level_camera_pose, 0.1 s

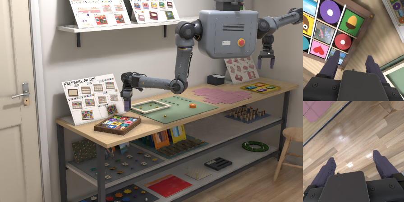R 855 605 2969, 0 100 0, 96 0 28, 94. L -150 816 2594, 0 100 0, 13 0 99, 66. Base. Camera 908, 0 28 96, 100 -1 0
R714651992500600500596500528094 L462704898500600500513500599066 B500500500

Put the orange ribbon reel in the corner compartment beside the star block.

L476704907500600500512500599066
